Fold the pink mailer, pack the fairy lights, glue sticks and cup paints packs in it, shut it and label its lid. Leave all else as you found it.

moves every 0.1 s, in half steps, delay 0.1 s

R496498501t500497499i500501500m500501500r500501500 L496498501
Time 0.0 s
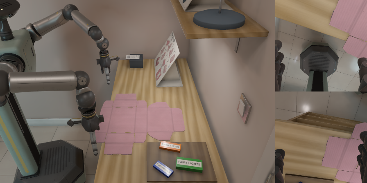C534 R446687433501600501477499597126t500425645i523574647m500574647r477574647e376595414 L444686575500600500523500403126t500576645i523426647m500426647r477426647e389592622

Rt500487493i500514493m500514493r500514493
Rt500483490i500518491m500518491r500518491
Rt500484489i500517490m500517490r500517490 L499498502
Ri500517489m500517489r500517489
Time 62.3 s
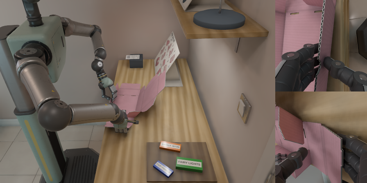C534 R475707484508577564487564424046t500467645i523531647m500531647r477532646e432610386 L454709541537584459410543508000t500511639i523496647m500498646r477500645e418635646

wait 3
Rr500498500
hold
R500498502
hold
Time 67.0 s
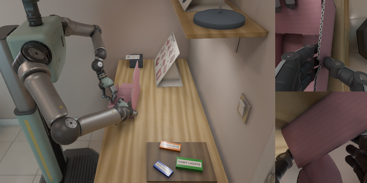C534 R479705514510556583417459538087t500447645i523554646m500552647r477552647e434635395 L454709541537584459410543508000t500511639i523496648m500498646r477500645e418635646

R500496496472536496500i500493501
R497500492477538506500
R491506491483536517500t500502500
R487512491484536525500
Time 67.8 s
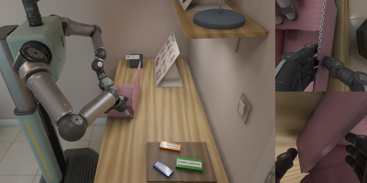C534 R476707512526582551458463582085t500448645i523549647m500552647r477552647e443635403 L454709541537584459410543508000t500511639i523496647m500498646r477500645e418635646

R485512491468528524500i500499500
R485512491468528524500i500500501e570488586
R487512491468530524500i500499500e573468590
R487510491468530522500i500499500e571452590
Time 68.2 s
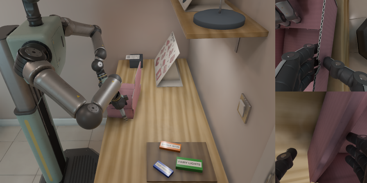C534 R473709510519593531480473594087t500447645i523551647m500552647r477552647e453634415 L454709541537584459410543508000t500511639i523496647m500498646r477500645e418635646

R487508491468530522500i500499500e563448589
R487508491470530524500e551448588
R489508491472528522500i500499500e540452579
R492504493483518513500e522470550
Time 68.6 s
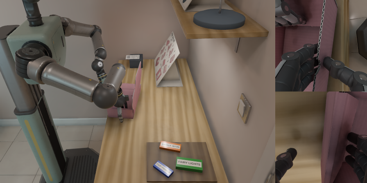C534 R469712508505600506504493600087t500447645i523552647m500552647r477552647e466623433 L454709541537584459410543508000t500511639i523496647m500498646r477500645e418635646

Re507492519
R498500498498500500500
hold
Rt500510500i500500501r500491500
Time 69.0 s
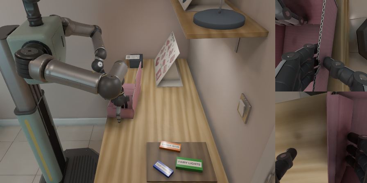C534 R468712507500600498512502599087t500447645i523553646m500552647r477552647e469619439 L454709541537584459410543508000t500511639i523496647m500498646r477500645e418635646

Rt500527500r500482500
Rm500497500r500495501
Rt500534492i500488500m500482500r500501500
Rt500533487i500482500m500485501r500493499
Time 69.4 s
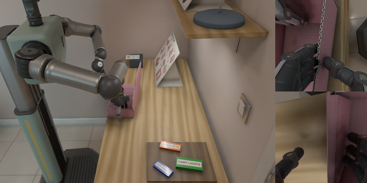C534 R468712508500600498512502599070t500464646i523553647m500552647r477546647e469619440 L454709541537584459410543508000t500511639i523496647m500498646r477500645e418635646

Rt500531485i500484500m500486501r500482499
Rt500524488i500485501m500487501
Rt500520490i500486500m500487500
Rt500517492i500486500m500486500r500492500
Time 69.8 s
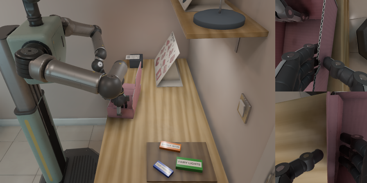C534 R468713508500600498512502599023t500498633i523539648m500538648r477537647e469619440 L454709541537584459410543508000t500511639i523496647m500498646r477500645e418635646

Rt500515494i500485499m500485499
Rt500514494
Rr500493499
hold
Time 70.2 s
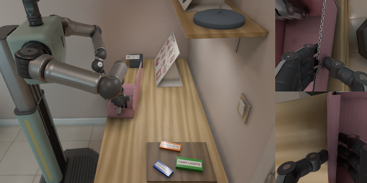C534 R468712507500600499512501599010t500505633i523534649m500533649r477533647e469619439 L454709541537584459410543508000t500511639i523496647m500498646r477500645e418635646

Rr500495499
R500504504r500493499
R500512504r500491498e502500506
R498516502r500490498e503494508
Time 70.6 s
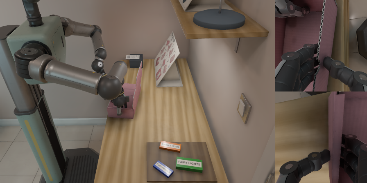C534 R468713507500600498512502599004t500508633i523531649m500530649r477530647e469620439 L454709541537584459410543508000t500511639i523496647m500498646r477500645e418635646

Ri500493499m500493499r500492499e503496508
hold
hold
hold
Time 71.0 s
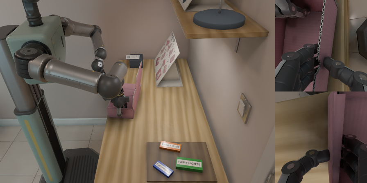C534 R468713507501600499512500599004t500507632i523530648m500529648r477529646e469618439 L454709541537584459410543508000t500511639i523496647m500498646r477500645e418635646

R500508502t500505497i500496500m500496500r500496500 L500516502
Rt500500499i500499500m500499500r500499500e505492514 L502516502
R500506502t500499500i500501500m500501500r500501500
R500502502t500499500e507484515
Rt500499501i500501500m500501500r500501500e507480513
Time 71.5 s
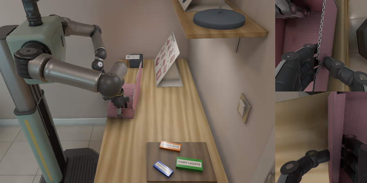C534 R468714507500600499512501599006t500506632i523531648m500530649r477529647e470617439 L455709541537584459410543508000t500511639i523496647m500498646r477500645e418635646

R500496502500500500500t500499500i500501500m500501500r500501500e505478508
R500484506508500499500t500490506i500502499m500502499r500505500e501474488
R501468510516500499500t500478509i500505498m500505498r500508500e495476463
R499448508518500499500t500466509i500507498m500507498r500510500e491470455
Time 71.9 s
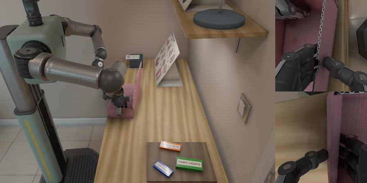C534 R468712508501600501512499599012t500502636i523532648m500532648r477531647e470612440 L455709541537584459410543508000t500511639i523496648m500498646r477500645e418635646

R498432498516500499500i500505499m500505499r500507500
R497440482510500499500t500483504i500501500m500501500r500503500
R494458467506500498500t500494501i500498500m500498500
R496480476i500497500m500497500r500498500
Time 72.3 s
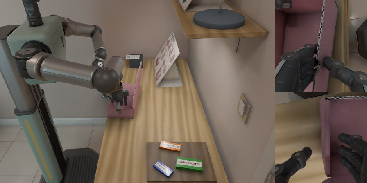C534 R468700507502599513512487598046t500473645i523538647m500537647r477540647e468605429 L455709541537584459410543508000t500511639i523496648m500498646r477500645e418635646

R499494490t500501500i500497500m500497500
Ri500497500m500497500r500497500
Ri500497500m500497500r500497500
Ri500497500m500497500r500496500
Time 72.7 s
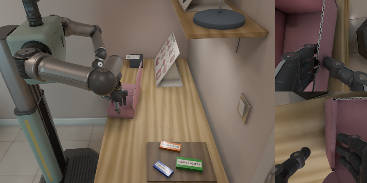C534 R468697504502599514512486598043t500472645i523534647m500534647r477538647e466604425 L455709541537584459410543508000t500511639i523496648m500498646r477500645e418635646

Ri500497500m500496500r500496500
R498500498i500496500
Rm500496500r500497500
R500500498i500496500m500497500r500497500
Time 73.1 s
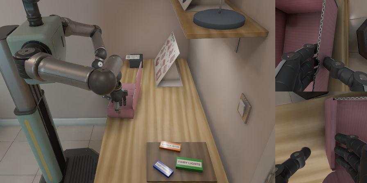C534 R468697504502599514512486598040t500472645i523532647m500530647r477534647e466604425 L455709541537584459410543508000t500511639i523496648m500498646r477500645e418635646

Rm500497500r500496500
Ri500497500
Ri500497500m500498500r500496500
R494504502i500498500
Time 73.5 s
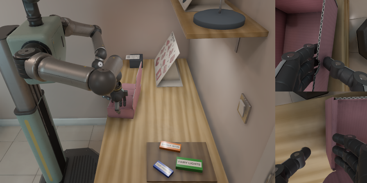C534 R468697504502599514512486598037t500472645i523528647m500527647r477531647e466604424 L455709541537584459410543508000t500511639i523496648m500498646r477500645e418635646

R486512505500504500500r500497500
R486520505r500497500
R490522503
R496522502
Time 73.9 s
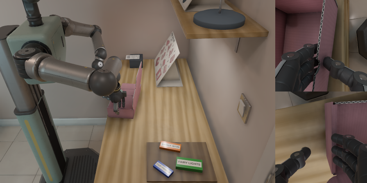C534 R466700505502599514514486598035t500472645i523526647m500526647r477527647e466606425 L455709541537584459410543508000t500511639i523496648m500498646r477500645e418635646

R498526500
R496528496
R496528494i500503502m500503501
Rm500504502r500502501
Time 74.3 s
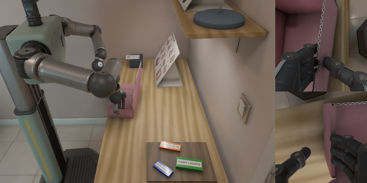C534 R466701506503599516514484598033t500472645i523524645m500524645r477525646e466607424 L455709541537584459410543508000t500511639i523496648m500498646r477500645e418635646

Ri500504502
Ri500504503m500504502r500502502
Ri500504503m500505503r500502502
Ri500505503r500502502
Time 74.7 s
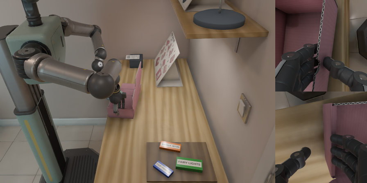C534 R466701506503599517513483598034t500472645i523524645m500524645r477525646e465607424 L455709541537584459410543508000t500511639i523496648m500498646r477500645e418635646

Rm500505503
Ri500505503m500505503r500502502
Rm500506503
Rt500497500i500509504m500509503r500506502 L500514502t500491497i500511495m500509496r500507497
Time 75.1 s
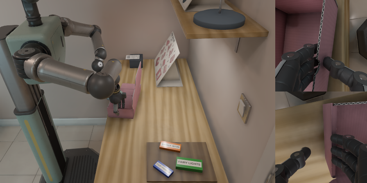C534 R466701505503599517513483598034t500472645i523525646m500525646r477526646e465607423 L455709541537584459410543508000t500511639i523496648m500498646r477500645e418635646

Rt500495500i500512503m500512502r500509501 L498510502t500499500i500501500m500501500r500501500
Ri500513503m500513502r500510501 L498506502t500501500i500499500m500499500r500499500
Ri500513503m500514502 L496500500
Ri500513503m500513502r500508501 L498498500t500502500i500500499m500500499r500500499
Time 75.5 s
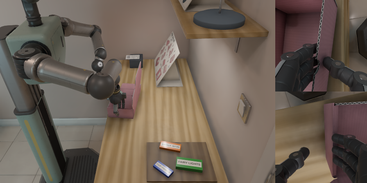C534 R466701505502599517513483598040t500469645i523528646m500527646r477529647e465607423 L454709541536584460410543508000t500511639i523494648m500496647r477498646e419635646

Rm500513502r500501500 L498498500m500500499r500500499
Ri500513503m500513502r500497499 Lt500505501i500497499m500497499r500497499
Ri500514504m500504501r500496499 Lt500515504i500490498m500488499r500487500
Ri500516505m500494499 L498492502500504500500t500520505i500486498m500481499r500482500
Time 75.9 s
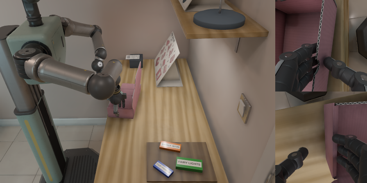C534 R466701505501599517513483598053t500468645i523527644m500539648r477535647e465608423 L454709541536584460410543508001t500513639i523493648m500495646r477497645e419635646

Ri500517505m500492499r500498500 L500476506500510504500t500521504i500481499m500480500r500480501
Ri500518505m500493499 L503456516500520506500t500519503i500482500m500482501r500480501
Ri500518506 L506436529502536504500t500516501i500484500m500485501r500483501
R500510506492502499500i500519506 L513438545504552496500t500514501i500487501m500487501r500485501
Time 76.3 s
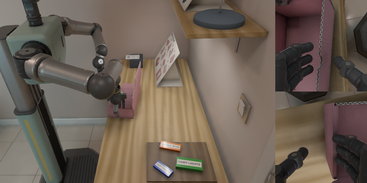C534 R466702505501599517513483598047t500468645i523528644m500533647r477532647e465608423 L454704542531585457410541516041t500534644i523475646m500475646r477477646e419630648

R504482520486502499500i500520506e526470558 L527460564503564482500i500491500e455438541
R511462541482502499500i500519504e537438591 L538478579502574470500t500505500
R512462575482502499500i500494498e539428625 L543486590503582462500t500501500
R509486595486500499500i500487497e530452639 L541490589503586460500t500499500
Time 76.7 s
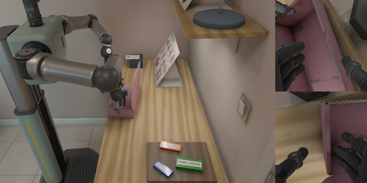C534 R467698509500599510514490598046t500468645i523546650m500532647r477531647e469601433 L460694555519583448433550555066t500546645i523463647m500463647r477463647e410617656

R509512597488500499500i500486497e517488640 L547488592503590456500t500498500
R508538581490500501500e507522617 L548492586501588456500t500497500
R503570544e503550572 L547500570500586454500t500497500
R501590512 L548508558498586448500t500496500
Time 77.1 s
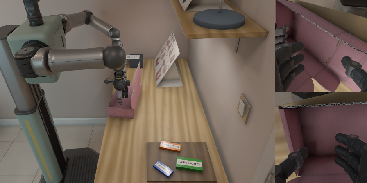C534 R469700529500600500514500599046t500468645i523532647m500532647r477531647e474597461 L469692575509580441496560580065t500545645i523462647m500462647r477462647e405611659

R498580496 L543518541496582446500t500496500
R496560494 L544524533492582441500t500496500
R496542498 L544532529490582441500
R498528500 L544534527488580441500
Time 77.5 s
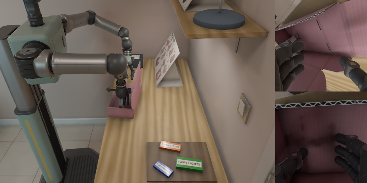C534 R469717531500600500514500599046t500468645i523531647m500532647r477531647e473608466 L480695585501576435565549558062t500542645i523462647m500462647r477462647e412612657

R498520498 L546532524488578441500e573500459
Rr500503501 L543534515490570445500
Ri500503501m500503501 L539538493493558455500
Ri500504501m500504501r500504501 L527540468494542469500
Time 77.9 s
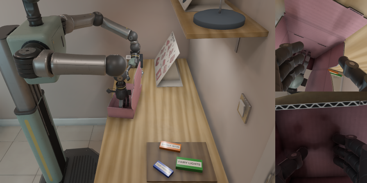C534 R469718531500600501514499599043t500467645i523529646m500529646r477528646e473610466 L489702591493571430599515505060t500540645i523462647m500462647r477462647e426613648

Ri500504501 L516538447497524482500
Ri500505502m500505502r500505501 L505534440
Ri500505502 L499518460
Ri500506502m500505502r500506501
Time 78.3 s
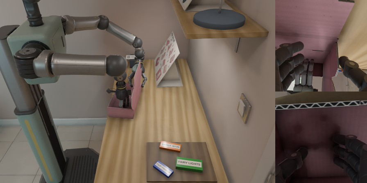C534 R469718531500600501514499599043t500467645i523529645m500529646r477529646e473610466 L493711581489571430599500485060t500540645i523462647m500462647r477462647e435617641

R498520496i500506503m500506502r500506502
Rr500506502
Rt500500501i500507503r500506502
Rm500507503r500507502
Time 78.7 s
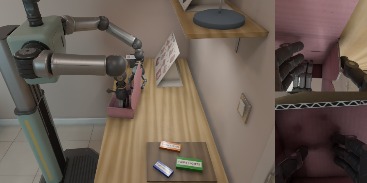C534 R469718531500600502514498599043t500467645i523529646m500529646r477529646e473610465 L493712580490571430599500486060t500540645i523462647m500462647r477462647e435618640

Ri500508503m500507502 L502500498
Rm500508502
hold
Ri500509502r500507501
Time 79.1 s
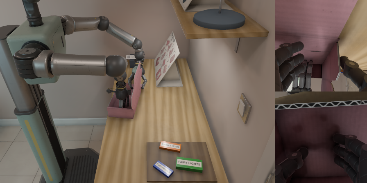C534 R469718531500600502514498599043t500468645i523529646m500529646r477530647e473610465 L493712580490571430599500486060t500540645i523462647m500462647r477462647e435618640

Rt500499500m500509502
hold
Ri500510502r500507501 L488500499
R500522500m500509502 L466500499500502500500
Rt500498501m500510502 L451498490500504500500
Ri500511503 L444498472
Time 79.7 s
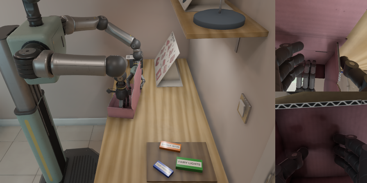C534 R469718531500600502514498599043t500468645i523529646m500529646r477531646e473610465 L489712579489571430599500485060t500540645i523462647m500462647r477462647e433618642

L449500452
Rm500511502r500507502 L463500439502500500500t500499500
Ri500512503 L475500430508500499500
Rt500498500i500513502 L489498429514502499500
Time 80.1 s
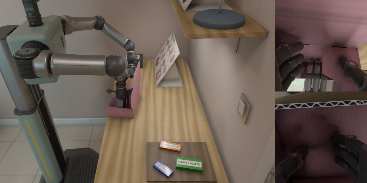C534 R469718531500600502514498599044t500468645i523529646m500530646r477532647e473610465 L479712569489572431599500484060t500540645i523462647m500462647r477462647e427619646

Rm500511502 L502496442512502499500t500499500
Ri500514502r500506501 L509498461506500498500
Ri500514502m500511501 L504500506
Ri500515502 L491498562498500500500e474482524
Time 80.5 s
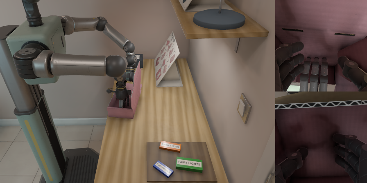C534 R469718531500600502514498599045t500468645i523529646m500530647r477532647e473610465 L479711558490577437599500484059t500539645i523462647m500462647r477462647e432620643

Rm500511502 L493498596494500502500
Rr500505502 L502498604492500501500
Ri500515502r500504502 L508500605492500501500t500501500
L510500603492500501500
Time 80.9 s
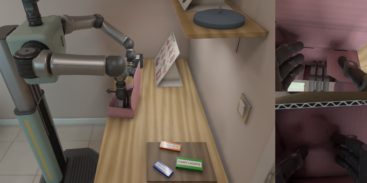C534 R469718531500600502514498599046t500468645i523530646m500532646r477532647e473610465 L479711579490574433599500484059t500539645i523462647m500462647r477462647e425616648

Ri500515502 L491502590494500502500
Rt500498501m500509502 L461502571496500502500
Rt500498501 L439500538
L434500499
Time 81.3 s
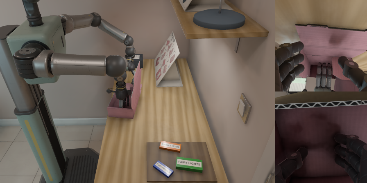C534 R469718531500600502514498599046t500467645i523532646m500531647r477531647e473610465 L474711597489571430599500485060t500539645i523462647m500462647r477462647e420615652

L459500463
L488500441
L522498444
Rr500504501 L549500462
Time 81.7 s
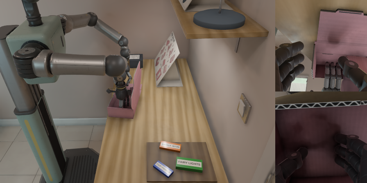C534 R469718531500600502514498599046t500467645i523532646m500531647r477531647e473610465 L467711588489571430599500484060t500539645i523462646m500462647r477462647e413615655

L553500466e552504472
Ri500512503e497520514 L540502451
Ri500511503m500509502 L523502438
L509500432502500498500
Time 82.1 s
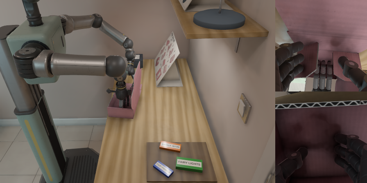C534 R469718531500600502514498599046t500467645i523532647m500531647r477531647e473610465 L477712577489571430599500484060t500540645i523462646m500462647r477461647e424617649

L495500429506500498500r500502499
Rt500499500i500511502 L487500429512500497500
L483498433512500497500
L480498442508500499500
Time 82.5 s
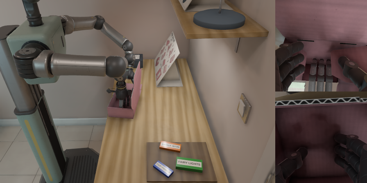C534 R469718531499600502514498599047t500467645i523532647m500531647r477531647e473610465 L476712564489575435599499483060t500540645i523462646m500462647r477464646e427618647

L485500463
Ri500510502m500508501 L491500483r500498501
hold
Lr500497501
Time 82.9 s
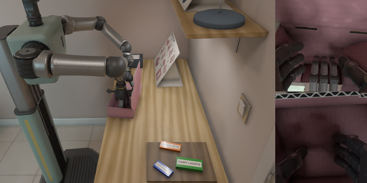C534 R469718531500600502514498599047t500467645i523532647m500531647r477531647e473610465 L473711558490577437599500484059t500540645i523462646m500463647r477464646e429619645

Rt500500501 Lm500500499r500499500
Rt500500501i500510502 L510498527498504498500t500496500i500504500m500504500r500504500
Rt500501500 L529492566493510491500t500495500i500505500m500505500r500505500
Ri500509502r500504500 L533488589491516485500m500505500r500505500
Rm500506501 L523486588490522479500t500495500i500505500
